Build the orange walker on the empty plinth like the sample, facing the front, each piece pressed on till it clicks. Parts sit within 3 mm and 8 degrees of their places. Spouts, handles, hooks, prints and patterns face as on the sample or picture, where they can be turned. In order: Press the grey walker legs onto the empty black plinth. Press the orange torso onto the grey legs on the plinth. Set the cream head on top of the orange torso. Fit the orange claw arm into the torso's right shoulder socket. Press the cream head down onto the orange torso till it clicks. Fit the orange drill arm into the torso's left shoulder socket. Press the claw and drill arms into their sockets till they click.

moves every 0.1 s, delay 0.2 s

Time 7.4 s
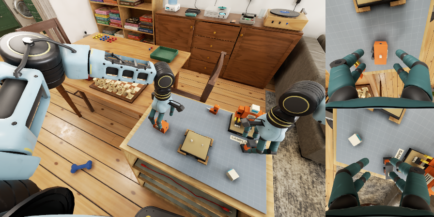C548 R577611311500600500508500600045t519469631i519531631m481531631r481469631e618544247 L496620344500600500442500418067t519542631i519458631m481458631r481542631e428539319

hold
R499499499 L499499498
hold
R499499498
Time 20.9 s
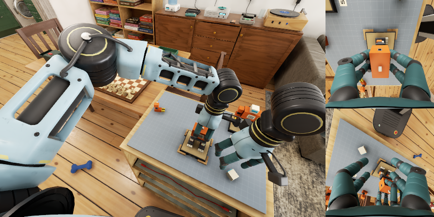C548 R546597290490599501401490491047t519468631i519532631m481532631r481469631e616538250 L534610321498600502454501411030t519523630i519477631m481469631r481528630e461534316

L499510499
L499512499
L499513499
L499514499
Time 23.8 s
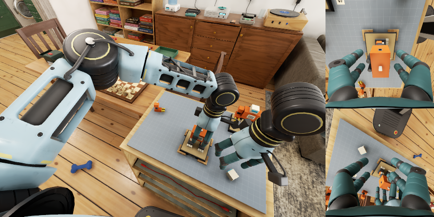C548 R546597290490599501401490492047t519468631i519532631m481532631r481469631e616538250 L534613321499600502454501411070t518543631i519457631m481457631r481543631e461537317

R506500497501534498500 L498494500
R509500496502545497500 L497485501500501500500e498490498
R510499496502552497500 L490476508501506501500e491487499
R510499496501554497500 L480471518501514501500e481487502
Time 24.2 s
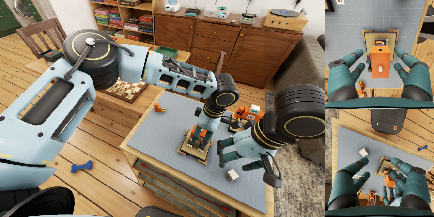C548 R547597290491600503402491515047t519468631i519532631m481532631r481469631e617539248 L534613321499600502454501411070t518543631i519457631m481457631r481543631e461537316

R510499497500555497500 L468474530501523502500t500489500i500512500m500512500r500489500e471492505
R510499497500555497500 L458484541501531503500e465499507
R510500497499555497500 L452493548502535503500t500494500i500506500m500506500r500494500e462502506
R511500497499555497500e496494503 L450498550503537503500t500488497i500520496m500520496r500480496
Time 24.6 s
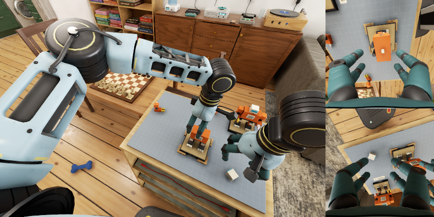C548 R551597289499600508431493572047t519468631i519532631m481532631r481469631e617537246 L528604327498600503441501419066t518541632i519459631m481458631r481542631e455532317

R511504497498556497500e496495505 L449500550504538503500t500498500i500503500m500503500r500496500
R511511497498556497500e497498506 L448504550504538503500t500482496i500525494m500526493r500475493
R511522497498555497500e498504507 L449512550504538502500t500503501i500494501m500495501r500505501
R511533498497555497500e501511507 L450524549504537501500m500493501
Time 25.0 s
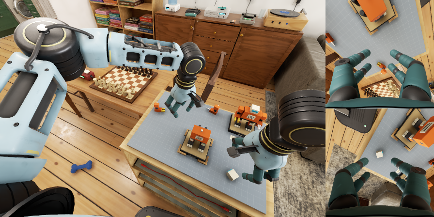C548 R556597288507600504493496600047t519468631i519532631m481532631r481469631e617535246 L511603345497600507412501453037t518528630i519475630m481474630r481526630e440533319

R511540497497555498500e501515506 L455530543504533501500
R512543497497554499500e502517503 L464530534503526501500
R511540497498547499500e503517501 L477522522503517501500
R509533497499537500500e502514500 L489513510502509501500
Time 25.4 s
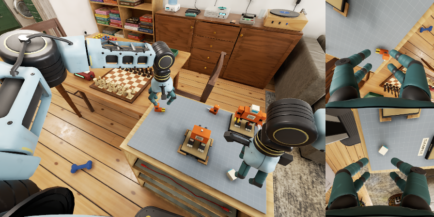C548 R561610287510599493565499576047t519468631i519532631m481532631r481469631e617540248 L492611364501599512400501501044t518530631i519470631m481471631r481529631e426540319

R505522497499524500500 L496505503
R502511498500512500500
hold
hold
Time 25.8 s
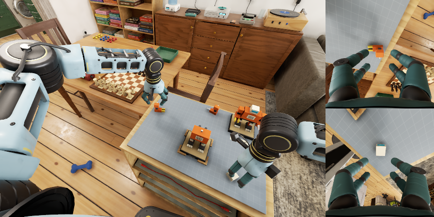C548 R564622286505599487591501541047t519468631i519532631m481532631r481469631e618544248 L488616368502599514401500513046t518531631i519469631m481469631r481531631e425542319

hold
R500499499500500500500
hold
L501499498
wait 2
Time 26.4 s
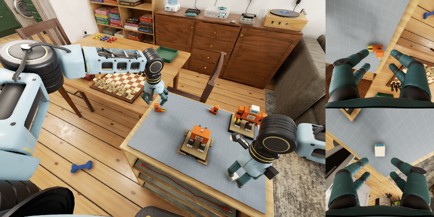C548 R564622286505599487592500540047t519468631i519532631m481532631r481469631e618544248 L488616369502599514401500513046t518531631i519469631m481469631r481531631e425542319

R499500499
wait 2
R499504500
R499510500
R499520501500499500500
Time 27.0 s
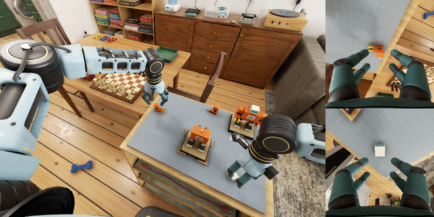C548 R564622286505599487592500540047t519468631i519532631m481532631r481469631e618544248 L488616368502599514401500513046t518531631i519469631m481469631r481531631e425542319

R499528501t499506500i500494500m500494500r500506500
R499529501501499500500t499513500i500488500m500488500r500512500
R499525499i500488500m500488500r500512500
R499516499t500506498i500491498m500491498r500509498
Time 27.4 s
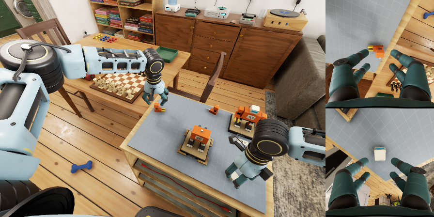C548 R564630287506599487591500540042t519471632i519530631m481530631r481471631e617548252 L488616368502599514401500513046t518531631i519469631m481469631r481531631e425542319

R499509499t500521491i500469486m500469486r500531486
Rt500530483i500457472m500457472r500543472
Rt500532482i500455469m500460471r500540471
Rt500528485i500458472m500474481r500526481
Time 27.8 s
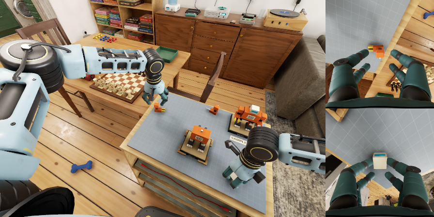C548 R563636287506599487591500541022t518482630i519520630m481508626r481492626e616550253 L488616368502599514401500513046t518531631i519469631m481469631r481531631e425542319

Rt501525488i500460476m500477485r500522485
Rt501524489i500462479m500479487r500520487
R500500499t500523490i500464480m500481488r500519488
Rt500521491i500465482m500482490r500518490
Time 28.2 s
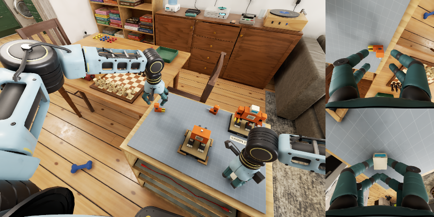C548 R563636287506599488591500541021t518483629i519520630m481505625r481496625e617550253 L488616368502599514401500513046t518531631i519469631m481469631r481531631e425542319

R500499499t500520492i500467484m500484491r500516491
R499494500500499500500t500519493i500469485m500485492r500515492
R498486502500496500500t500518493i500470486m500486492r500514492
R493473508500485500500t500517494i500472488m500488494r500512494e494486508
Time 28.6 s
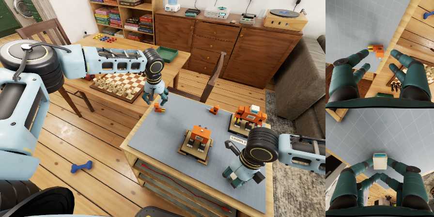C548 R564636287506599488591500541021t519482629i519520630m481506626r481495626e617550252 L488616368502599514401500513046t518531631i519469631m481469631r481531631e425542319

R487461515500473500500t500515494i500475489m500491495r500509495e489479515
R482453522500460499500t500514496i500477491m500493497r500507497
R478449528500451499500t500512496i500480492m500495498r500505498
R476447530499446499500t500511497i500481493m500497499r500503499
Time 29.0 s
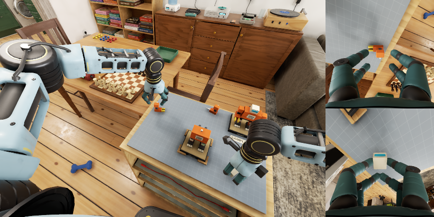C548 R561625291508599490580500560022t519482630i519520630m481506626r481495626e614542256 L488615368501599514401500513046t518531631i519469631m481469631r481531631e425542319

R475448531499445500500t500509497i500484494m500499499r500501499e478476523
R475451531500445500500t500508498i500487496m500501500r500499500
R475457531500445500500t500506498i500489497m500503501r500497501
R475469531501444500500i500490497m500503501r500497501
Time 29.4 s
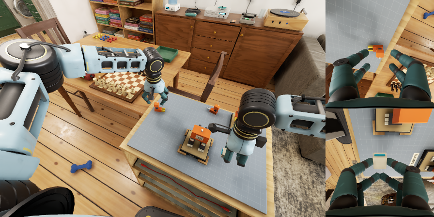C548 R553606302514599496526500597022t519481630i519520630m481507627r481494627e606534264 L488615368502599514401500513046t518531631i519469631m481469631r481531631e425542319

R476481531500444500500e482496517
R476492531500444500500t500508498i501487496m500499500r500501500e483500517
R477497530501446500500t500510497i501484494m500495498r500504498e484503516
R479503527501450501500t500512496i501481493m500493497r500507497e487509515
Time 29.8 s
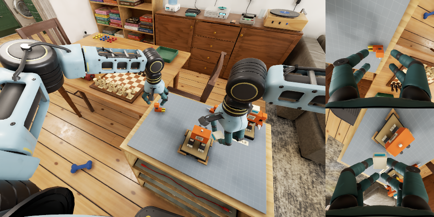C548 R545596313513599505466500594023t519481630i519520631m481510627r481491627e601532269 L488616368502599514401500513046t518531631i519469631m481469631r481531631e425542319

R483508523501458501500t500510497i501482494m500495498r500504498e489511513
R488513515501471500500t500509498i501485495m500499500r500501500e493510509
R494514508501483500500t500507498i501488496m500502501r500498501
R498510502t500506499i501490497m500504502r500496502
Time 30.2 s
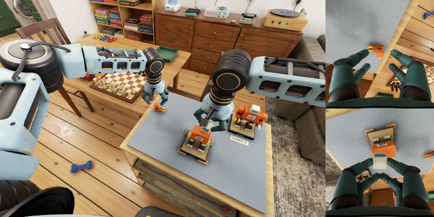C548 R537597323507599511417500556022t519481630i519520631m481507626r481494626e596534274 L488616368502599514401500513046t518531631i519469631m481469631r481531631e426542319

Rt500504499i501493498m500506502r500494502
Rt500503499i501495498m500507502r500493502
Rt500502499i501496499m500506502r500494502
Rt500503499i501495499
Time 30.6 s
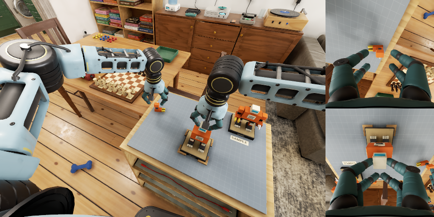C548 R535600325506599513410499543023t519480631i519520631m481511628r481490628e595536276 L488615368502599514401500513046t518531631i519469631m481469631r481531631e425542319

Rt500506498i501490497m500497499r500503499
Rt500512496i501483493m500489495r500511495
Rt500516494i501476490m500482492r500518492
R501499498i501477490m500486493r500514493
